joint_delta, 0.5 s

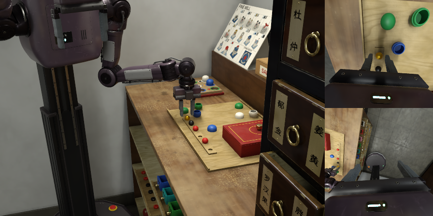R joints 148 9 -137 77 -77 62 140, 523 -126 1341, 0 0 -100, 0 -100 0, 110. L joints -14 -6 32 118 12 -103 111, 307 406 908, 0 -1 -100, 42 91 -1, 36. Torso joints 852. Base. Camera 1365 -494 1521, -74 54 -39, 60 80 -4

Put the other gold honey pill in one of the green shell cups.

L499493501480502525494500 B500500500
